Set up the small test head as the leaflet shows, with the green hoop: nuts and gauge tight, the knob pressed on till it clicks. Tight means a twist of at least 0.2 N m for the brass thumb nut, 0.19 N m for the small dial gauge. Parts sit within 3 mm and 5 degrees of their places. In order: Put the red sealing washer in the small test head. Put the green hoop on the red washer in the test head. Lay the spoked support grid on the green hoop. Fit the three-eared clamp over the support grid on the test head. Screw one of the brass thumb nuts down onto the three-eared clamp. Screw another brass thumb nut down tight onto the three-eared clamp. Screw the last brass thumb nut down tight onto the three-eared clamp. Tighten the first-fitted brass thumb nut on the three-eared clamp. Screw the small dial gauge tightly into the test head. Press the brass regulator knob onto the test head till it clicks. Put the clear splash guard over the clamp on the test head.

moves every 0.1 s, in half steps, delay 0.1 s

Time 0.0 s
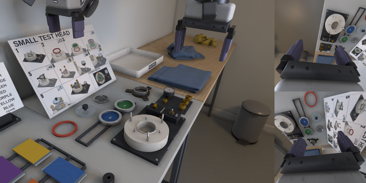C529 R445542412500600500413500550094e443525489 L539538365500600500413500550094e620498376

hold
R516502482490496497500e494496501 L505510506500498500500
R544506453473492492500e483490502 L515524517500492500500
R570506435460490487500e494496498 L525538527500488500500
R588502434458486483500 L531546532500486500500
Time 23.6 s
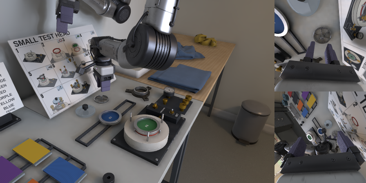C529 R437542432503584446455550574094e478535520 L470604437500600500451500587032e510537369

L482544501500518500500
L493542500500510500500
L500534500
L500522500
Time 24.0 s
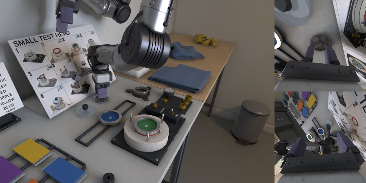C529 R437542432503584446455550574094e478535520 L467613437500600500460500592032e507537372

hold
hold
L500500500
L500500500500500500468
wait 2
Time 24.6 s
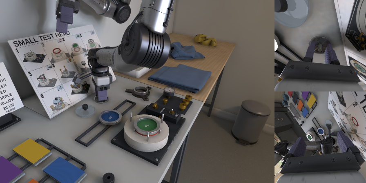C529 R437542432503584446455550574094e478535520 L467615437500600500460500592032e507538373

hold
hold
hold
hold
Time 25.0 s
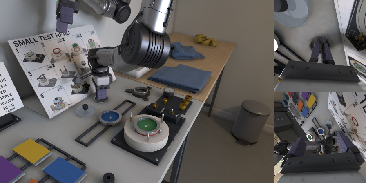C529 R437542432503584446455550574094e478535520 L467615437500600500460500592011e507538373

hold
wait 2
L501476498
L506450492e502492471
L521432473500498500500e513486447
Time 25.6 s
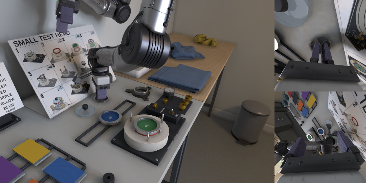C529 R437542432503584446455550574094e478535520 L467614437500600500460500592011e507538373

L537428452500496500500e529482429
L552438436500496500500e544478420
L559452427500496500500e549470417
L563464422500496500500e552464416
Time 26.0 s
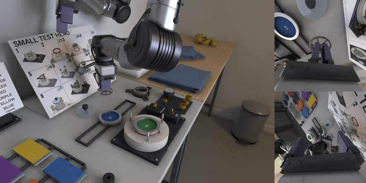C529 R437542432504584446455550574094e478535520 L474599429500600500458500591011e512534359

L565470419500494500500e553458417
L566478417e554452420
L566482417500496500500e551444423
L565486416498496499500
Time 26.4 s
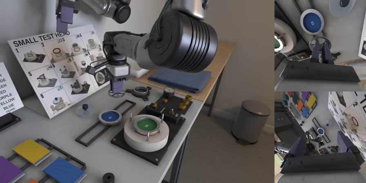C529 R437542432504584446455550574094e478535520 L487593412499600500455499590011e524525342

L566488417498494499500
L567492416500496500500
L567496416500496500500
L565504416500496500500
